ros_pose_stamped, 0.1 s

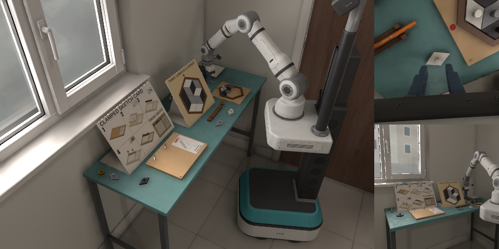R 521 -383 70, 0 0 -100, -65 76 0, 30. Base. Camera 413 1506 1231, 10 -77 -63, -99 -12 -1
pose: {position: {x: 0.5208, y: -0.3825, z: 0.0701}, orientation: {x: 0.349, y: -0.937, z: -0.002, w: 0.000}}
gripper: {position: 0.0304}
base: {forward: 0.0000, left: 0.0000, turn_left: 0.000}

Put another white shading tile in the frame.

pose: {position: {x: 0.5210, y: -0.3827, z: 0.0683}, orientation: {x: 0.349, y: -0.937, z: -0.001, w: 0.000}}
